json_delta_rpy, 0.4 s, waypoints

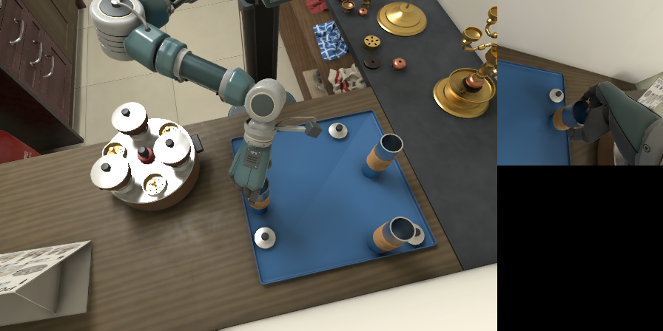R 585 -290 151, -1 0 -100, 74 -67 -1, 38, tips 15 9 124, 15 82 125, 6 44 74, -10 40 66, -21 39 60. Base. Camera 825 -373 811, -41 12 -90, 37 93 -5

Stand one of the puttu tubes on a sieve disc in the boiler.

{"arm": {"position": {"x": 0.8, "y": 0.6, "z": -0.4}, "grip": 0.32, "thumb": {"thumb_x": -0.1, "thumb_y": 5.8, "thumb_z": 0.0}, "index": {"index_x": 0.0, "index_y": -2.7, "index_z": 0.0}, "middle": {"middle_x": -0.1, "middle_y": 0.1, "middle_z": -0.2}, "little": {"little_x": 0.3, "little_y": 0.0, "little_z": 0.2}}}
